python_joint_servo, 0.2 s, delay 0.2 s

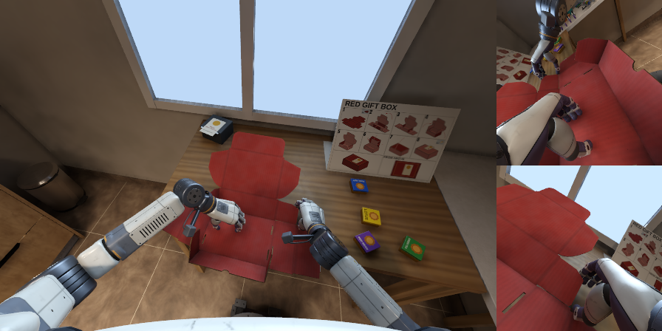R joints -11 27 -27 112 -21 -43 59, 461 -179 24, 34 12 -93, 94 -12 32, 45, tips 5 21 122, 21 80 125, 4 80 125, -12 80 122, -27 83 109. L joints 24 30 -48 96 64 -68 -53, 422 72 19, 1 5 -100, 4 100 5, 50, tips 15 -14 124, 21 -80 125, 4 -78 125, -12 -80 122, -27 -82 109. Torso joints 841. Base. Head 0 50. Camera 125 -1 708, 64 0 -76, 0 -100 0
right.servo_j([-0.200, 0.477, -0.469, 1.956, -0.362, -0.757, 1.037])
right.gripper.move(0.045)
right.move_thumb(0.005, 0.021, 0.122)
right.move_index(0.021, 0.080, 0.125)
right.move_middle(0.004, 0.080, 0.125)
right.move_ring(-0.012, 0.080, 0.122)
right.move_little(-0.027, 0.083, 0.109)
left.servo_j([0.414, 0.524, -0.846, 1.683, 1.110, -1.193, -0.924])
left.gripper.move(0.050)
left.move_thumb(0.015, -0.014, 0.124)
left.move_index(0.021, -0.080, 0.125)
left.move_middle(0.004, -0.078, 0.125)
left.move_ring(-0.012, -0.080, 0.122)
left.move_little(-0.027, -0.082, 0.109)
torso.move(0.841)
base.move(0.000, 0.000, 0.000)
head.move(0.000, 0.872)

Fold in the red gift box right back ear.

right.servo_j([-0.188, 0.423, -0.525, 2.119, -0.327, -0.976, 0.960])
right.gripper.move(0.057)
right.move_thumb(0.019, 0.009, 0.125)
left.servo_j([0.417, 0.514, -0.858, 1.661, 1.090, -1.194, -0.918])
left.gripper.move(0.056)
left.move_index(0.021, -0.089, 0.126)
left.move_middle(0.003, -0.081, 0.126)
left.move_ring(-0.013, -0.080, 0.121)
